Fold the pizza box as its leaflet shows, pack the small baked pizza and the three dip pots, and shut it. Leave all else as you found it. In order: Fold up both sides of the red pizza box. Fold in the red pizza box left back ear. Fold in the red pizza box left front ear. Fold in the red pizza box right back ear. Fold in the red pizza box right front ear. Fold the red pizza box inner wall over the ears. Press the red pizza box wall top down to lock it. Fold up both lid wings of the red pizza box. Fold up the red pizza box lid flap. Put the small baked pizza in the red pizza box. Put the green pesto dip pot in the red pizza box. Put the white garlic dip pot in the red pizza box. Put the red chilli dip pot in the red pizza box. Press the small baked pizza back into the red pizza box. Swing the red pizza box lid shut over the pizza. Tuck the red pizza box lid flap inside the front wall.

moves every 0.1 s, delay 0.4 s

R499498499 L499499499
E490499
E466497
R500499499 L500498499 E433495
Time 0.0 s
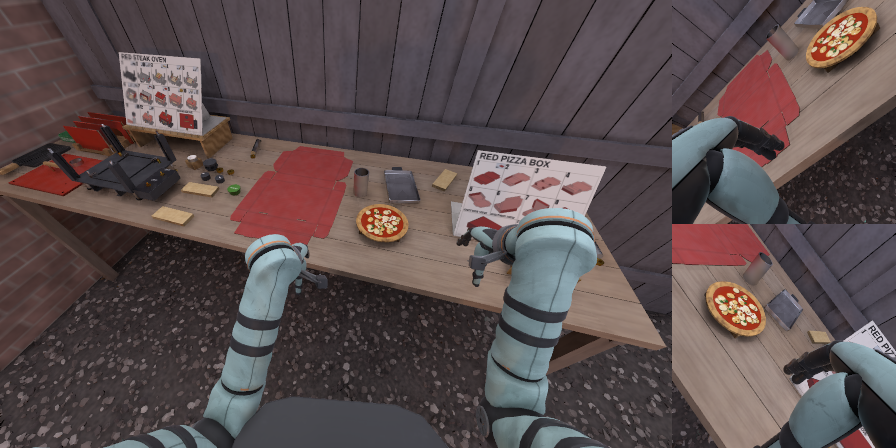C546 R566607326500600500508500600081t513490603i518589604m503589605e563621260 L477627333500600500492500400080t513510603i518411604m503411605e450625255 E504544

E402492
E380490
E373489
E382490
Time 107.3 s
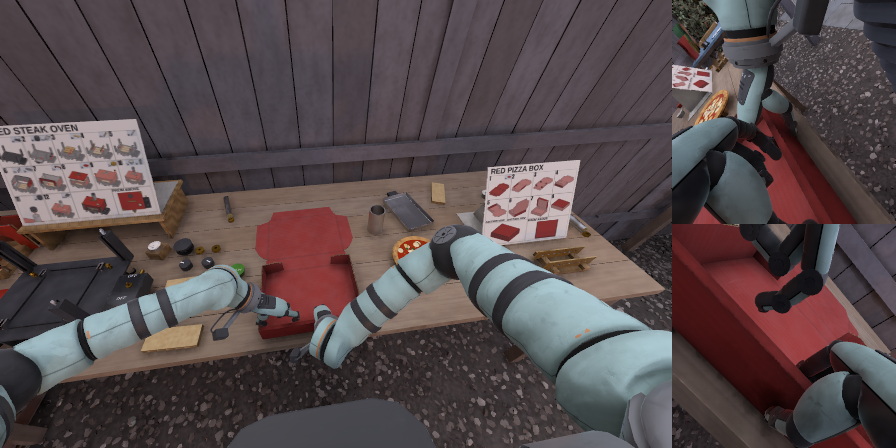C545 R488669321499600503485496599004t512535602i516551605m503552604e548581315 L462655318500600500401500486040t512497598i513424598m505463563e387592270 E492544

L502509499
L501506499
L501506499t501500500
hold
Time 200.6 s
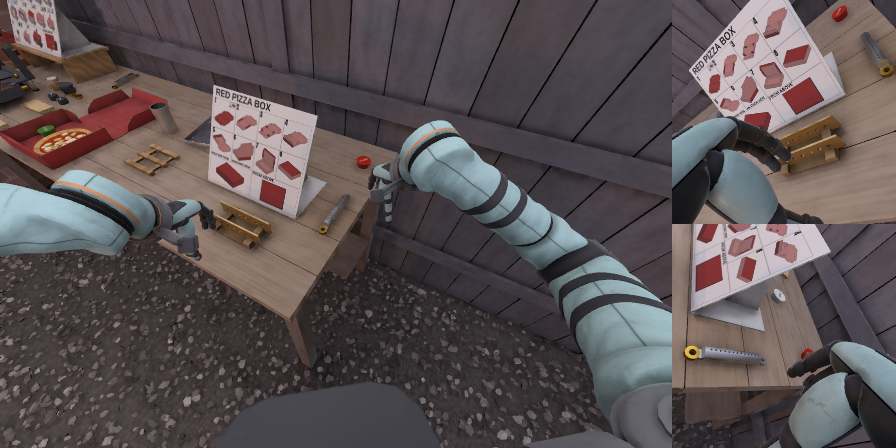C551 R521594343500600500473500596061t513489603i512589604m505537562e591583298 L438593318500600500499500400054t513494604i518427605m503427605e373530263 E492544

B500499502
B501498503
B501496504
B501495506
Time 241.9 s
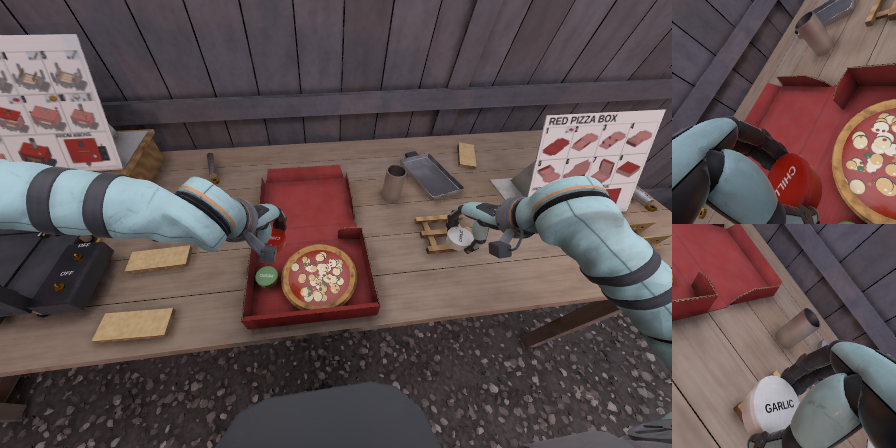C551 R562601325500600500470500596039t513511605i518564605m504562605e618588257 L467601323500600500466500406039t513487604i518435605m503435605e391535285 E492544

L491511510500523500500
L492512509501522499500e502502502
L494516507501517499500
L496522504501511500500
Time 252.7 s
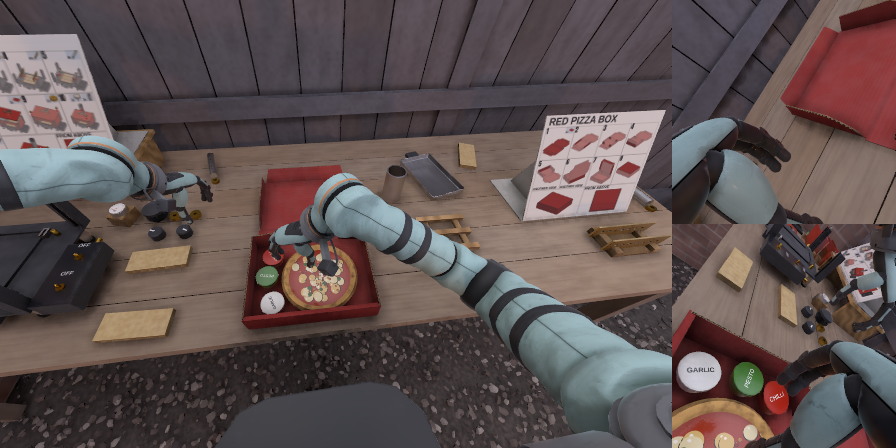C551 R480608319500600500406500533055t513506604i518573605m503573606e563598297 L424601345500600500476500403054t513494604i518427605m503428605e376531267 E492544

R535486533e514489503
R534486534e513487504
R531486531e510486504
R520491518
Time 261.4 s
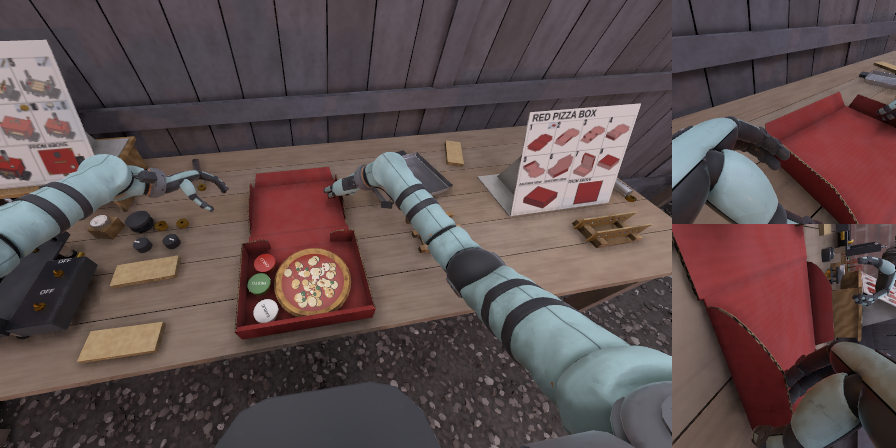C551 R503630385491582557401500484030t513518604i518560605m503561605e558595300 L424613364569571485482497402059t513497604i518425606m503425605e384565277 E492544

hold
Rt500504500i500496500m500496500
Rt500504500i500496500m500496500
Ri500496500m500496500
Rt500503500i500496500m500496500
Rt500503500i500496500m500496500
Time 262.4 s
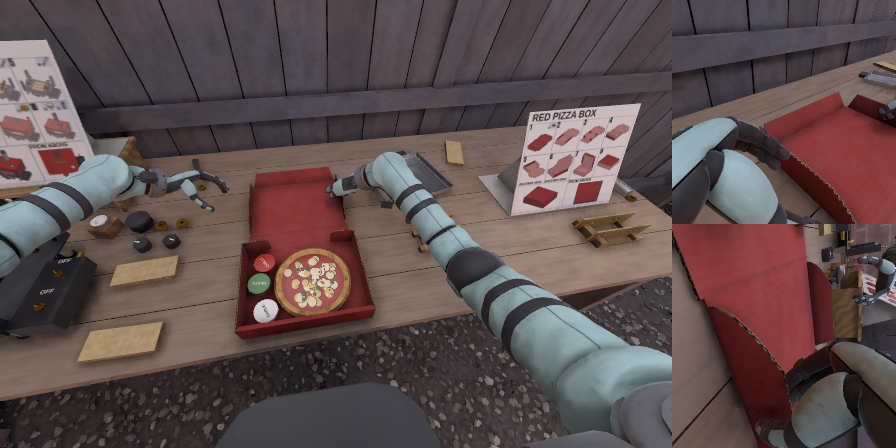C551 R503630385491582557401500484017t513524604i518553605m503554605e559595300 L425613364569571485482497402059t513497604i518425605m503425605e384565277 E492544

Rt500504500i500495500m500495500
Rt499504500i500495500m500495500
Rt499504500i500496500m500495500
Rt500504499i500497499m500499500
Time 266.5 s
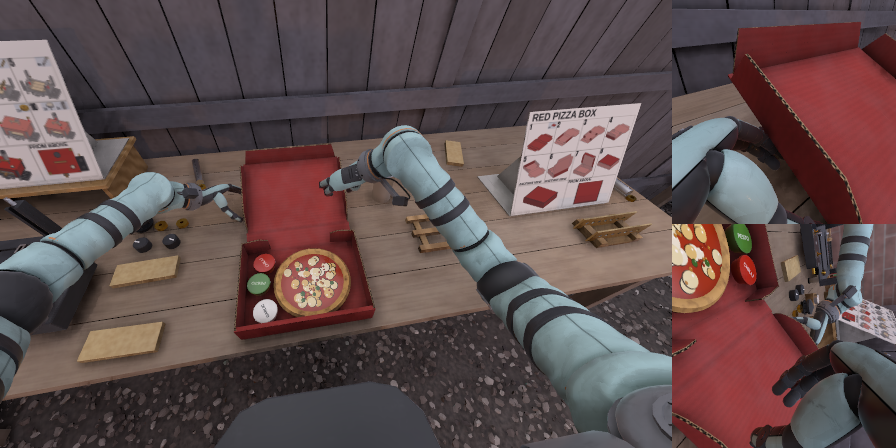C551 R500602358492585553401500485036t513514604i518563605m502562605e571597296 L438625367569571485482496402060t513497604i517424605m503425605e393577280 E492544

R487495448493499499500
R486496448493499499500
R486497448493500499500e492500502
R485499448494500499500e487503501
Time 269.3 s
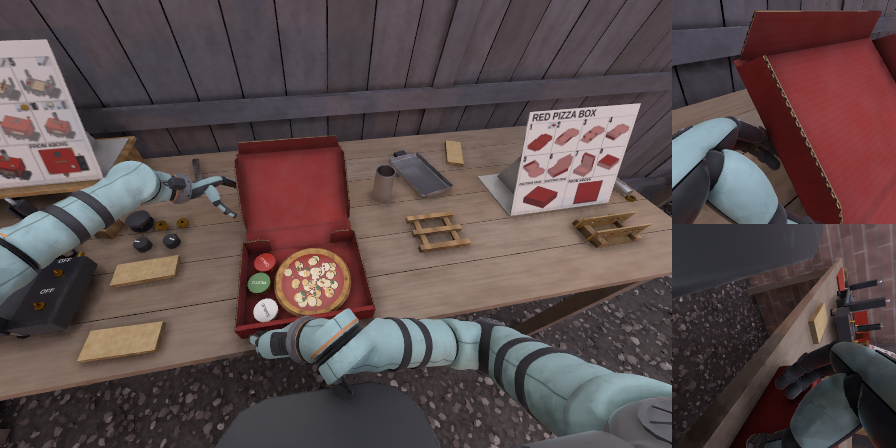C551 R472628286493588546401500484045t513511604i518568605m503568605e565615277 L439612359568571483481495402060t513497604i517424605m503425605e384570275 E492544

L507485471496502503500
L507489470494502506500i500502500
L508491468494502507500
L508493468494502508500i500503500
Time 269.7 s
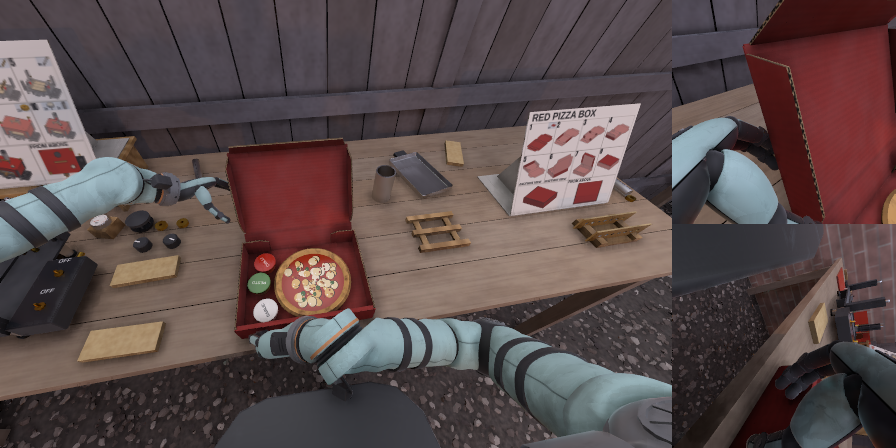C551 R472628286493588546401500484045t513511604i518568605m503568605e565615277 L441604347567571479480490403060t513497604i518423605m503425605e376561268 E492544

L508495469493503509500
L509498473491504511500
L509500478490505513500
L509502483490506514500i500503501
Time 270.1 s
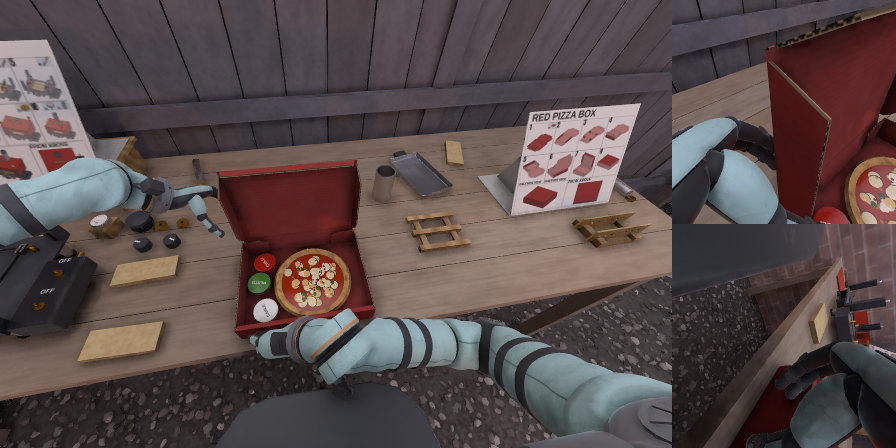C551 R472628286493588546401500484045t513511604i518568605m504568605e565615277 L444600333560575472479481404060t513497604i518423605m503425605e372552263 E492544

L508503486491508514500m501502500
L507504490491509513500m501503500
L506505493491509513500i501500500m501504500
L505507498491510513500i500498500m500504500
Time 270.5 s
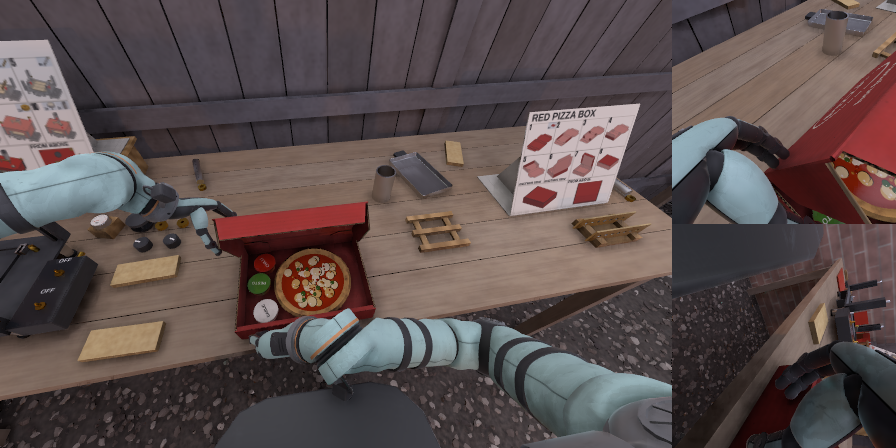C551 R472628286493588546401500484045t513511604i518568605m504568605e565615277 L446600323544580460479466409061t513497604i518425605m503422605e372545264 E492544

Rm499500500 L505510502492509512500m500505500
L506510502494502510500
L507507500498494507500
L508503498501488505500i500499499m500498500
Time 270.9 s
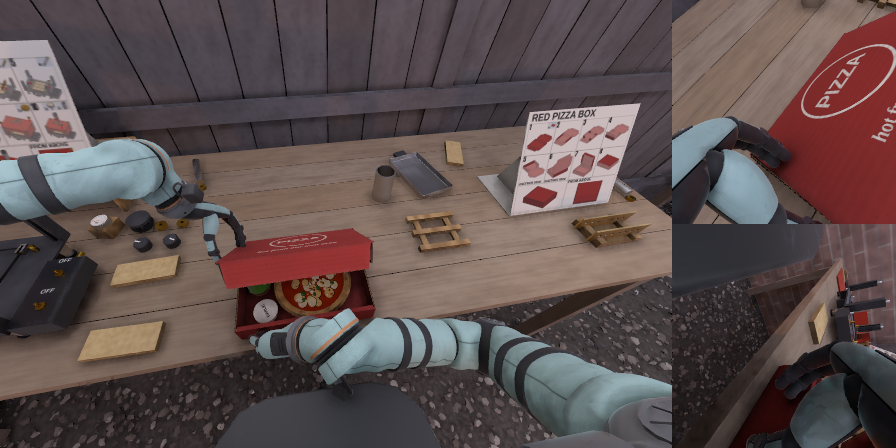C551 R472628286492588546401500484045t513511604i518568605m504568605e565615277 L447603319522581445476450417060t513497604i518426606m504423605e377542272 E492544

L509501496502485503500m500498501
Rm499500501 L506500497502490501500m500497501
Lm500497501
hold
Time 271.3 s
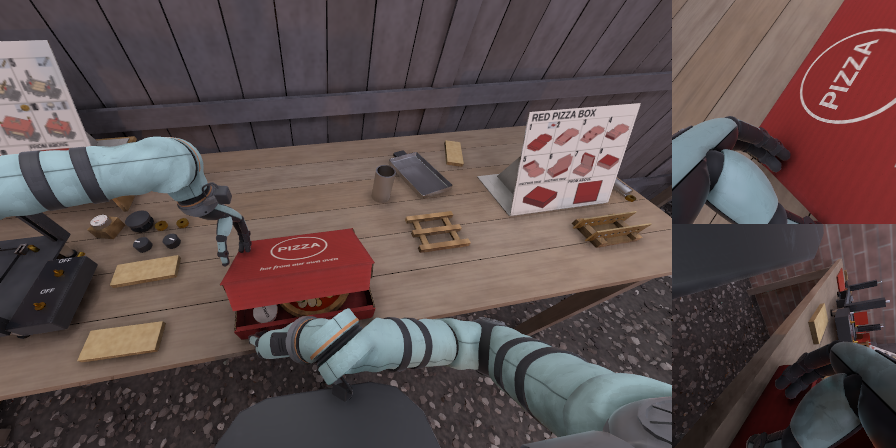C551 R472628286492588546401500484045t513510604i518568605m504568605e565615277 L449607319512579440485441420058t513497604i518425606m504428605e384541280 E492544

Rm499500500 Lm500497500
L502500499500499501500m500496500
L508501499504496505500
L514502501509494509500
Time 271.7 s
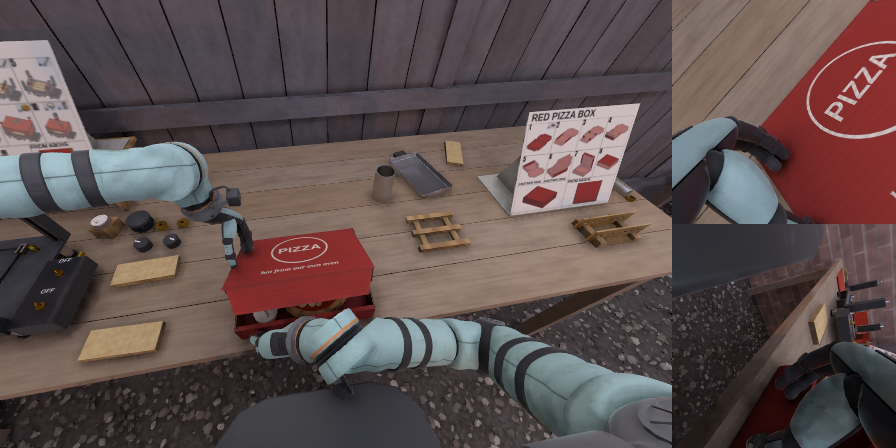C551 R472628286492588546401500484045t513510604i518568605m504568606e565615277 L451607319518581443496443418059t513497604i518424605m504426605e385540280 E492544

Rm499500500 L515505505509494510500e518492515
L512507510507495508500
Rm499500500 L507509517504497505500
L502512522502499503500m500501500
L500513523501499502500
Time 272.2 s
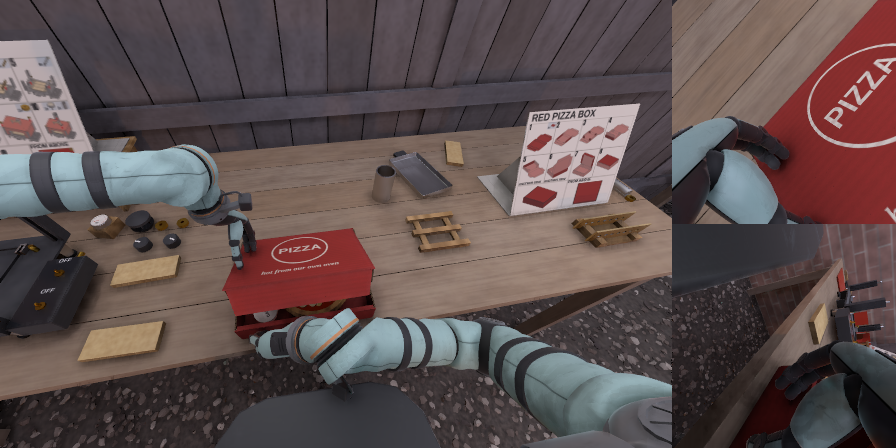C551 R472628286492588546401500484045t513510604i518568605m503568605e565615277 L454608319515585450504449414061t513497604i518424605m503424605e388538283 E492544

L501513523t501498500
L501513523501500502500m500501500
L501512522500500502500
L501510512494500500500
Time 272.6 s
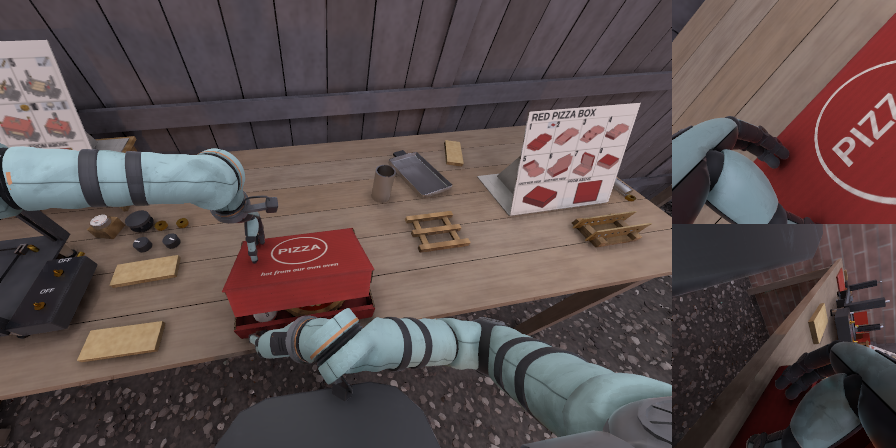C551 R472628286492588546401500484045t513510604i518568605m503568605e565615277 L457613327509589456513455412062t512498604i518424605m503423605e395539288 E492544

R501498498 L502507501488500498500t500497500
R503490493498500500500 L502504496490500498500
R505481487496500499500m501500500 L502501494495500499500
R506476485496500499500 L501499494498500500500t501498501
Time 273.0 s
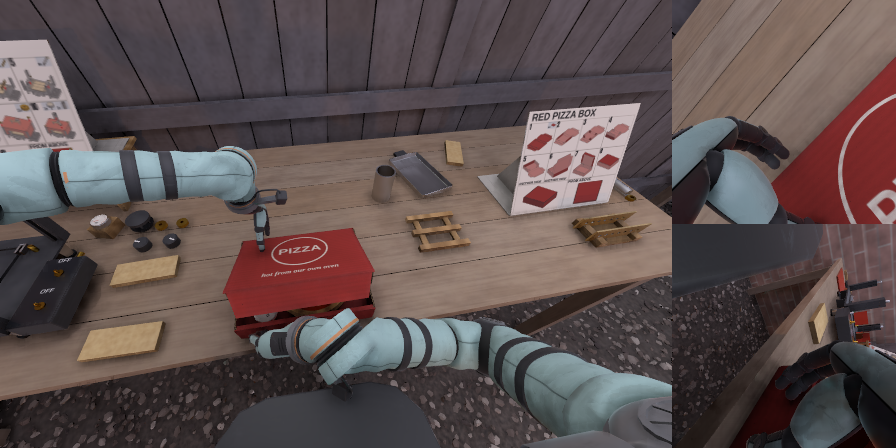C551 R472628286492588546401500484045t513510604i518568605m503568605e565615277 L457618337507589455514455412061t513498604i518424605m503424605e401544293 E492544

R506474488497500500500 L501498494
R506473498499500500500 L501499495501500500500
R506474508501500500500 L501499497503500500500t501501500
R506478512502500500500 L501500498
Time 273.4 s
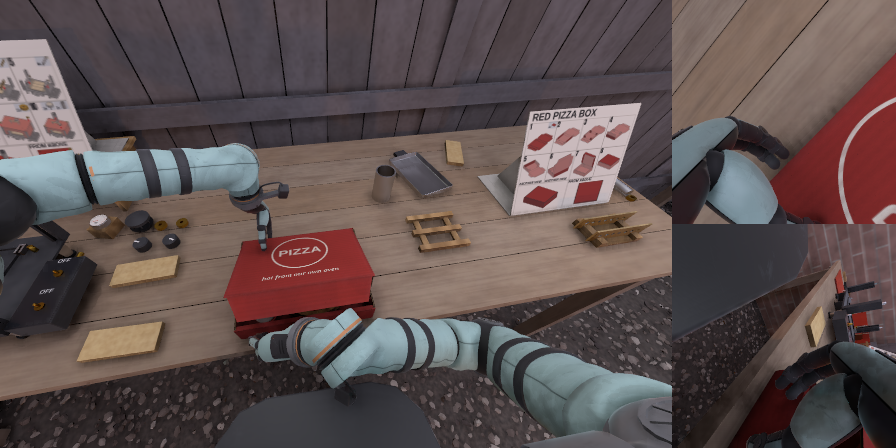C551 R473624283493590544401500484045t513511604i518568605m503568605e564615276 L458621336509582443513442419059t512496604i518424605m503424605e404547294 E492544

R504484513502500500500 L501500498502500501500t501502500
R502492512 L501499498502500501500
R500499511 L501499498502500500500
R499504508 L501499498502500500500t501501500
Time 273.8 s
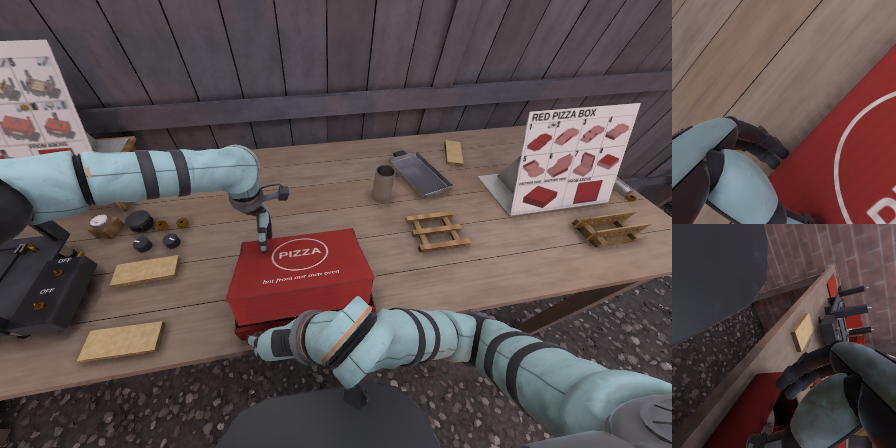C551 R476613282493591542401500484045t513511604i518568605m504568605e560613280 L458620335509582444513443419058t512495605i518424605m503424605e403546294 E492544

R499508505 L500499498503500500500t501501500
R500509503 L500500498503499501500
R500508502 L501500498504500501500
R500508502e504504493 L501499498504500501500t501501499
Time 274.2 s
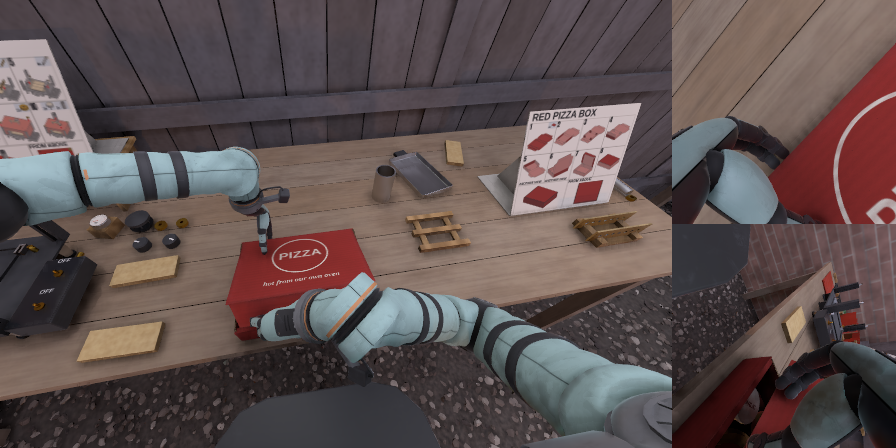C551 R477609288493590543401500484045t513511604i518568605m504568605e561611284 L458621335509584446513445417060t513496605i518424605m503424605e403546294 E492544

R500509501m499501500 L500500498504500501500
R500509501 L501500497505500501500m500501500
R500510500 L501500497505500501500t500501500i500501501
R501510499m499501501 L501500498505500501500
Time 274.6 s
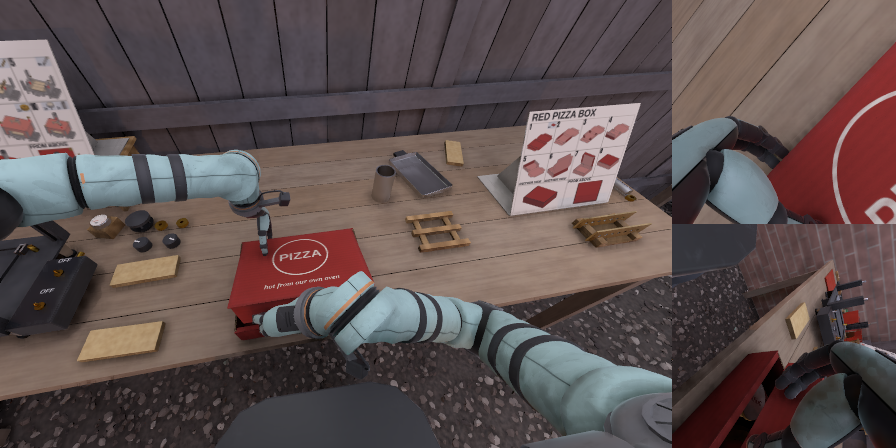C551 R476613289493590543401500484045t513511604i518568605m504568605e563611283 L458621335508586450514449415060t513497605i518424605m503424605e402546293 E492544

R501508497 L501500498505500500500m500502500
R501504494m499501501 L500499498504500500500t499499500i500502500
R501500492 L500499498i500502500
R502498491
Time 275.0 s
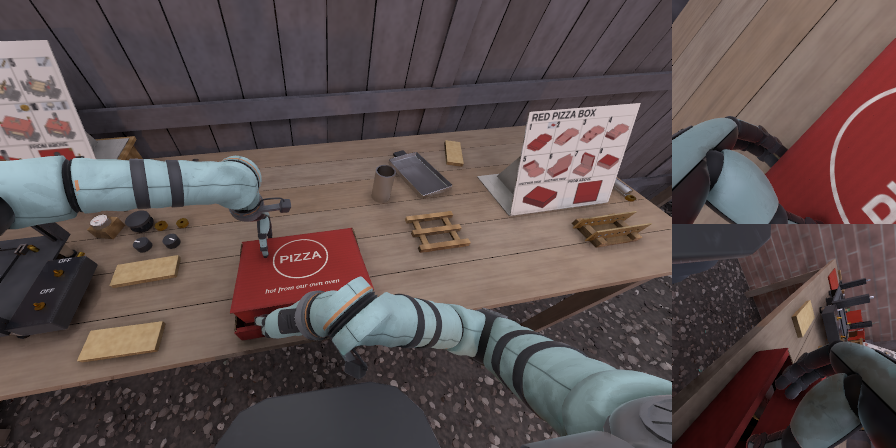C551 R476618290493590543401500484045t513511604i518568605m504568605e565613280 L458622334507590456515456412061t514497604i518423605m503423605e401545293 E492544

R502495491499500500500m500500499 L500499498501500501500
R501485493495500499500 L500500498503500501500i500502500
R502477498491500498500 L501500497505500501500t499499501m500502500
R507482509487500497500 L501501497505500501500m500501500
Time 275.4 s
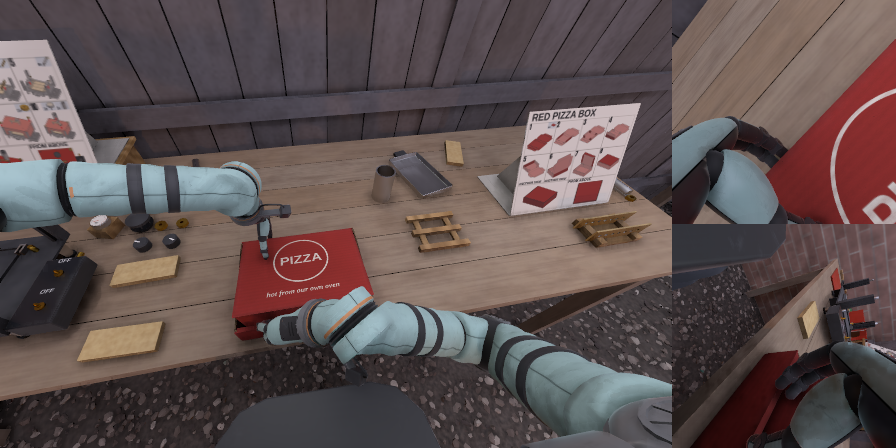C551 R477620288493590544401500484045t513511604i518568605m503569606e566614277 L458622334507592461515461409061t513498604i518424606m503424605e400545292 E492544

R512491520485500497500e509487516 L500501497505500501500
R513500525485500498500
R510507524486500498500 L501500498503500500500t499498500m500499500
R505511518489500498500 Lt500498500i500502500m500501500
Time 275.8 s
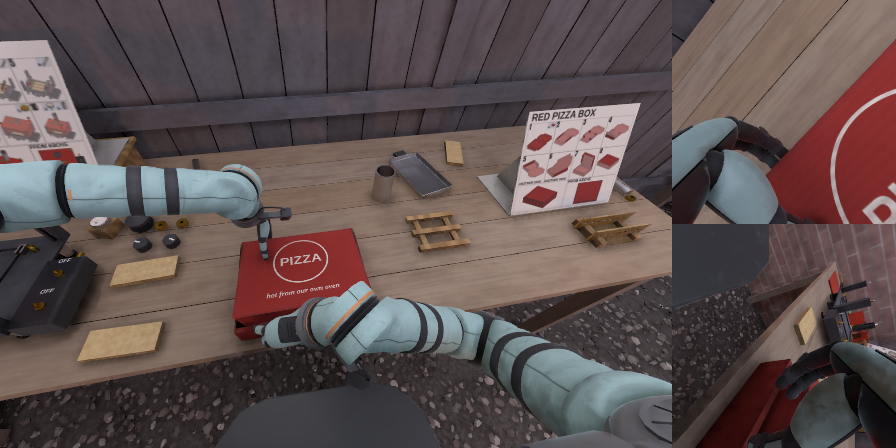C551 R477615286494593537401500484045t513511604i518568605m503569605e563613281 L458622334506593465515464408061t513498604i518425606m503425605e399545292 E492544

R501513511492500499500 L500500498t501493500i500505500m500503500
R500513506495500499500 L500500498502500501500t501489500i500508500m500505500
R500510501497500499500 Lt500492500i500506500m500503500
R500505499 Lt500495500i500506500m500505500
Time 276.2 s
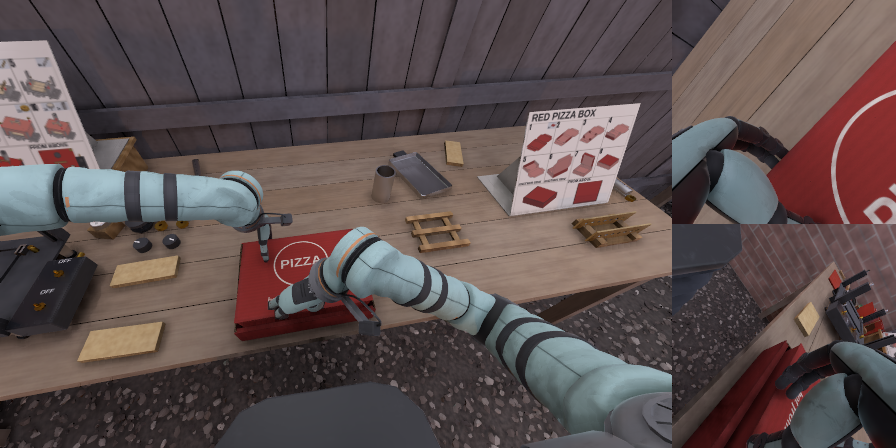C551 R482615295497599515401500484045t513511604i518568605m503569605e567608286 L458623334505595470516469406060t512498605i518425605m503425605e399545291 E492544

R500501498 Lm500505500
Lt500500499
Lt500501500
Lt500502500i500502500
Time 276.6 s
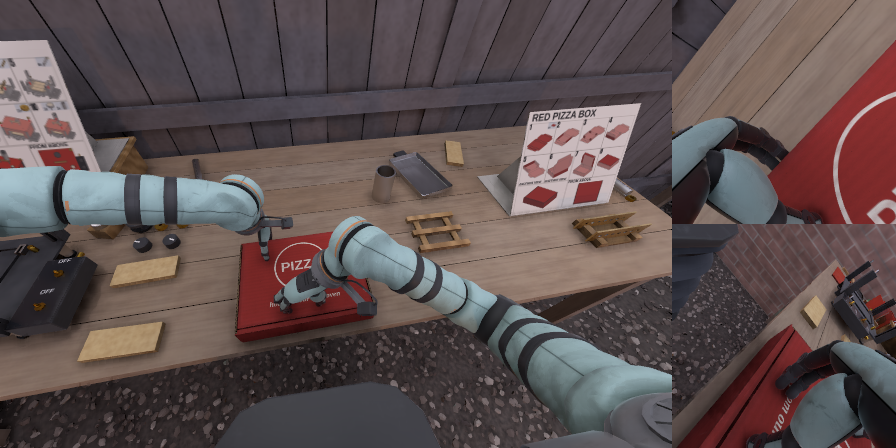C551 R483621298499600505401500483045t513511604i518568605m503569605e569609285 L458623334504596472516472405048t513490605i518429605m503428605e399545291 E492544

R500495500 Lt500503500i500498500m500498500
R501488500500502500500e497497505 Lt500508500i500492500m500492500
R501478504499508500500e497492511 L500498500i500490500m500490500
R500469508497514500500e497484519 L500498502i500494500m500494500
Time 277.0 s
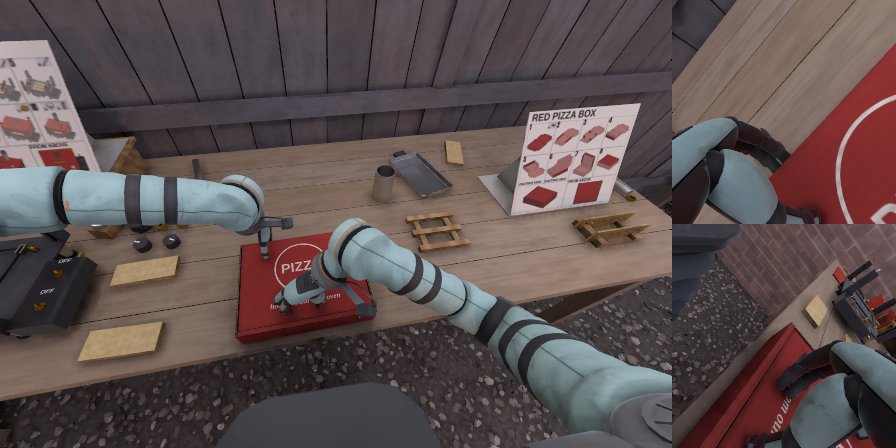C551 R483621298499600505401500483045t513511604i518568605m503569605e568609284 L458623334504596472516472405044t513488604i518431606m503431605e399545291 E492544

R500465510496516500500e497479523 L500498502i500499500m500499500
R503466512497517500500e500479521 L500498502
R517474516498518500500e514482513 L500497501
R532481520500519500500e528486504 L500496500
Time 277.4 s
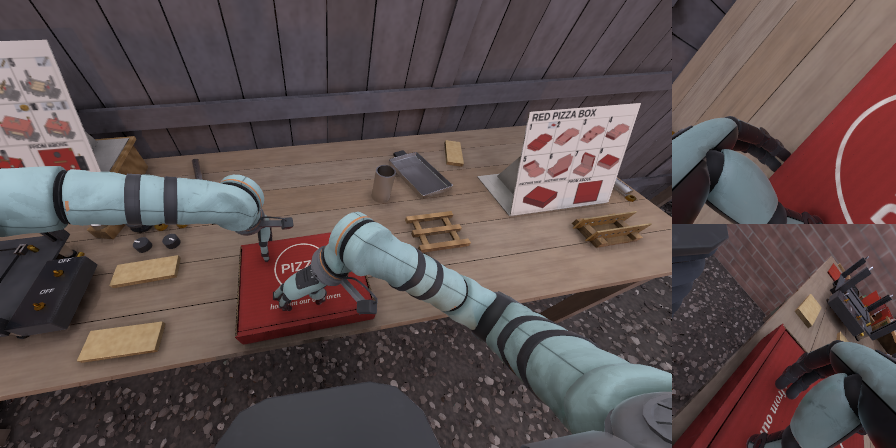C551 R483616299499600505401500489045t513511604i518568605m503569605e568607287 L458623334504596472516472405057t513495605i518425606m503425606e399545291 E492544

R539484522500520500500e533488499
R540485523500520500500e533487498 L501496499
R539485523500519500500e532486497
R538485523500519499500e531485495 L499497500
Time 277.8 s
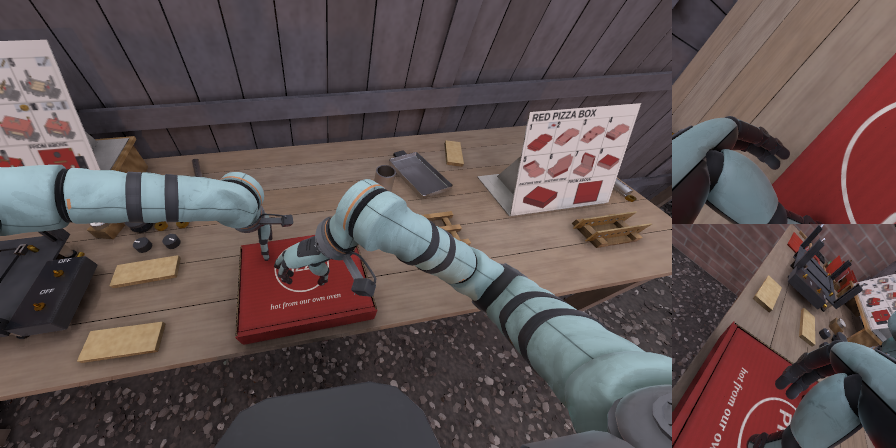C551 R486603304500600500401500515045t513511604i518568605m503569605e570598295 L459623335504596472516471406060t513497605i518424606m503424606e399545291 E492544

R538485523500520499500e529484494 L499496500
R536486521500519499500e526485494
R522491512501511499500e515491496 L500498499
R507496504e504497499
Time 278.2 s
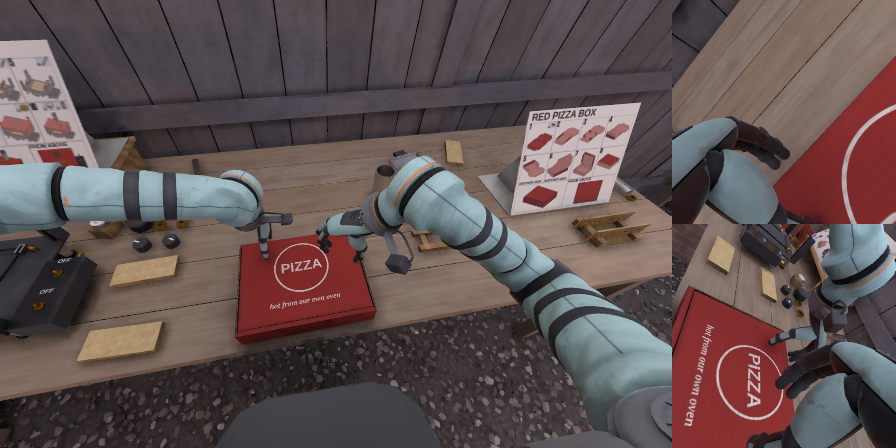C551 R503596315499600500410499544045t513511604i518568605m503569605e585592294 L458622335504596472516471405060t513497605i518424606m503424606e399545291 E492544

R500498500500501500500
hold
hold
hold
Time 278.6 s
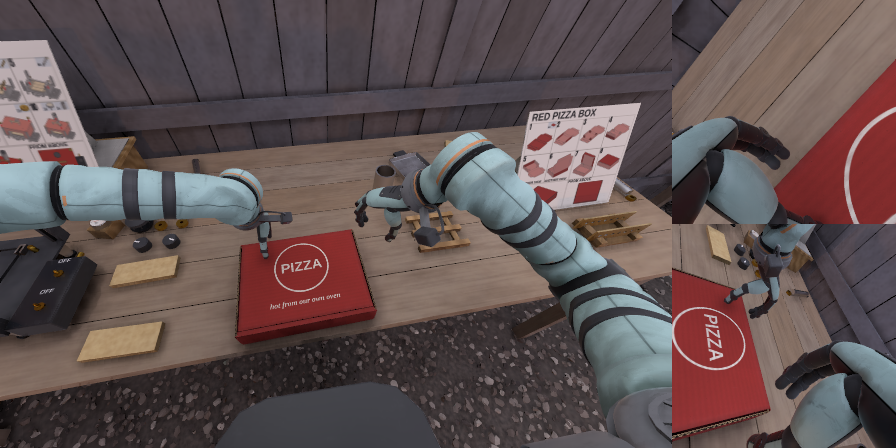C551 R517591323500600500424500565045t513511604i518568605m503569605e595587292 L458621335504596472516472405060t513497605i518424606m503424606e399544291 E492544

hold
R499499498
L499499499
hold
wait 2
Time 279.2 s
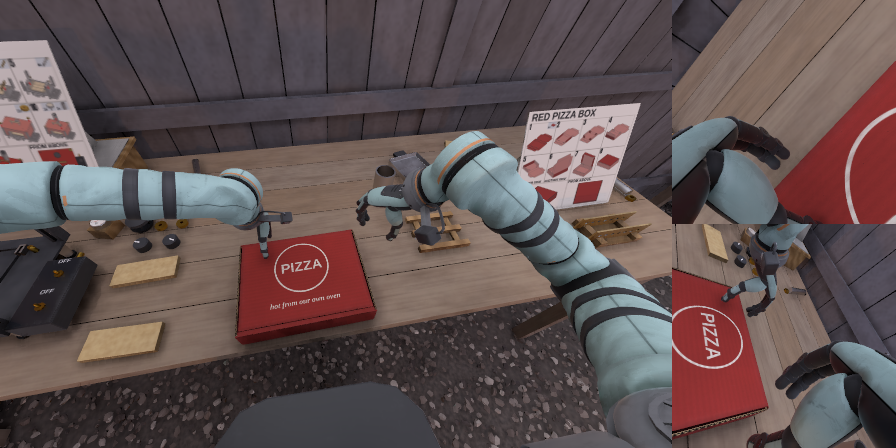C551 R518591323500600500424500566045t513511604i518568605m503569605e595586292 L458621335504596472516472405060t513497605i518424606m503424606e399544291 E492544

L500485500
R500499499 L499473500501501500500
R501498501500501500500 L495469496502503500500
R501497504500504500500 L490469491504506500500
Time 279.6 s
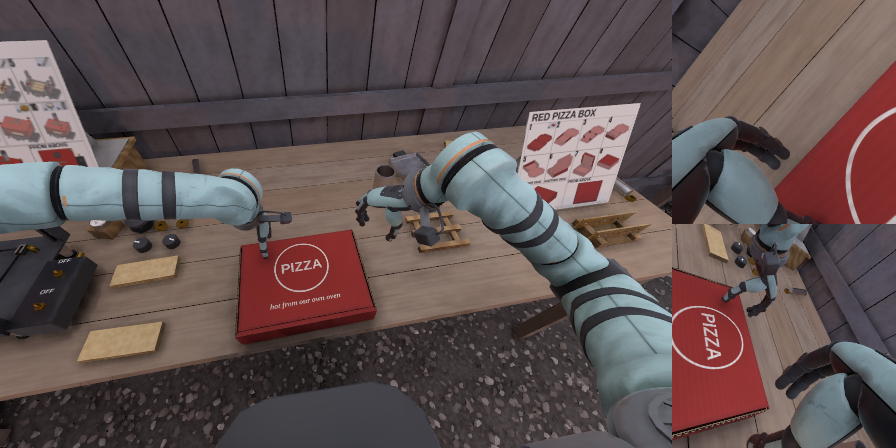C551 R517591323500600500424500565045t513511604i518568605m503569605e595586292 L458621335504596472516472405060t513497605i518424606m503424606e399544291 E492544

R502496508500507500500 L482469485507511499500
R503495511500509500500 L475469480509515499500
R503495512501509500500 L472470477510516500500
R504496513501510500500 L473470476511516500500
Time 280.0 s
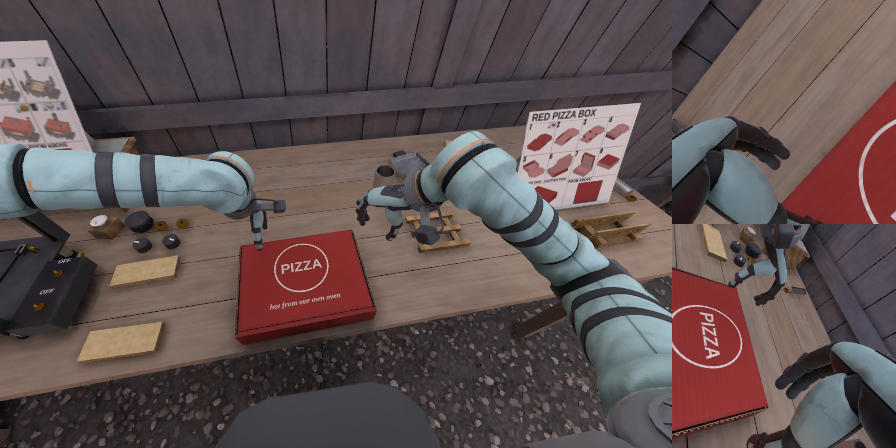C551 R518591324500600500425500567045t513511604i518568605m503569605e595586292 L456611334503597474513474404060t513497605i518424606m503424606e396539289 E492544

R504495513500510500500 L473470476511517499500
R504495512500509500500 L475473478509516500500
R503497507500506499500 L485483486505509500500
L495494495501503500500
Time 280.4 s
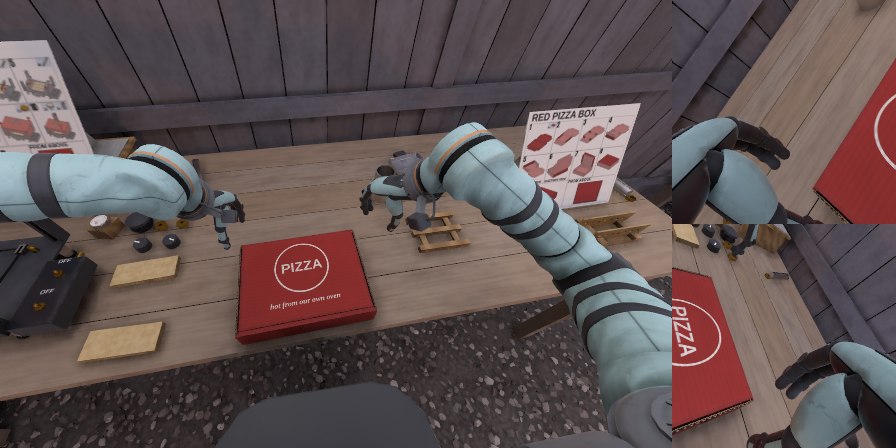C551 R519590330499600500435500576045t513511604i518568605m503569605e596584293 L446598327500599489491489401060t513497605i518424606m503424606e382533276 E492544

hold
R501499500 L501499500
L501498499500500500500
hold
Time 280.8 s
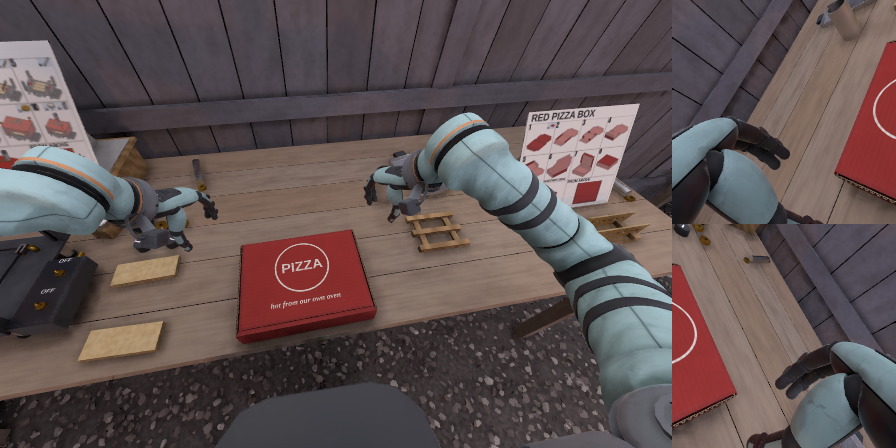C551 R521589334500600500444500583045t513511604i518568605m503569605e596581296 L437589320500600501473501404060t513497605i518424606m503424606e371529258 E492544

hold
hold
hold
hold
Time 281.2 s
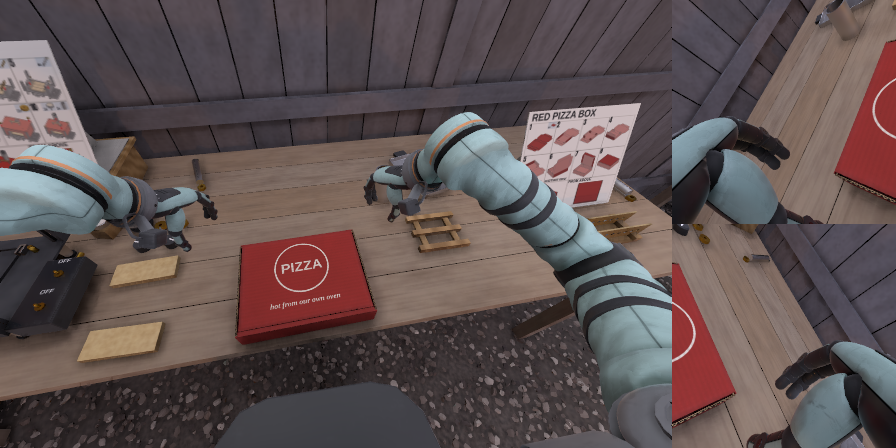C551 R521589334500600500444500583045t513511604i518568605m503569605e595581295 L437589320500600500473500404060t513497605i518424606m503424606e370529257 E492544

hold
hold
hold
hold
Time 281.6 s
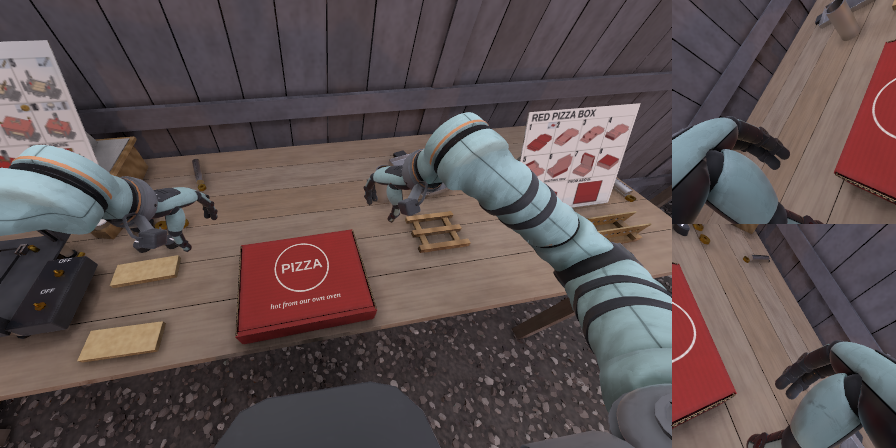C551 R521589334500600500444500583045t513511604i518568605m503569605e595581295 L437589320500600500473500404060t513497605i518424606m503424606e370529257 E492544

hold
hold
hold
hold
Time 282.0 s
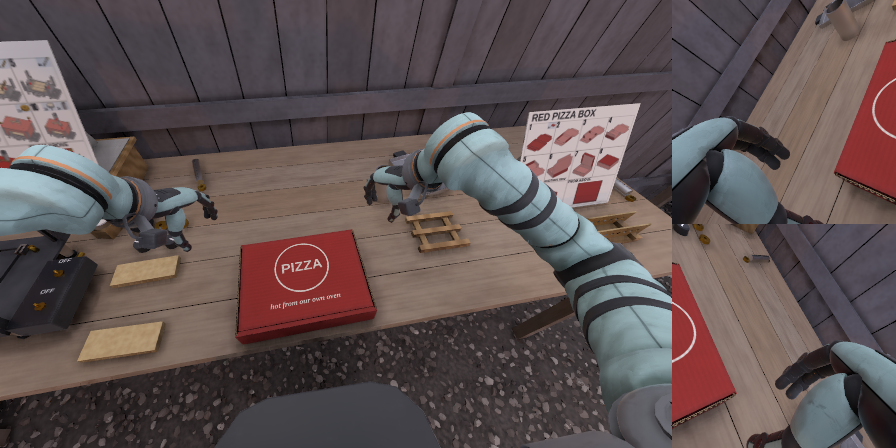C551 R521589334500600500444500583045t513511604i518568605m503569605e595581295 L437589320500600500473500404060t513497605i518424606m503424606e370529257 E492544

done
